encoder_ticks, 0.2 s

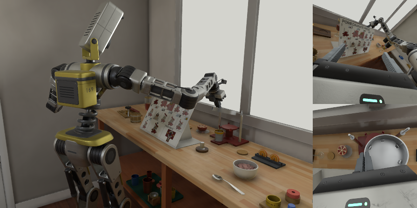R joints 34 67 -19 82 -120 75 19, 514 -545 208, 48 -14 -87, -32 -95 -2, 3. L joints 16 38 6 126 -74 74 -12, 375 135 347, 22 -95 -22, -88 -29 37, 110. Torso joints 461. Base. Camera -927 -900 551, 86 46 -22, 47 -88 0
2439,2815,1837,2982,685,2907,2262,3,2226,2482,2116,3485,1206,2894,1907,110,461,0,0,2048

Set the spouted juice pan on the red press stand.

2440,2808,1851,2938,770,2862,2083,0,2225,2482,2117,3486,1206,2894,1907,110,461,0,0,2048
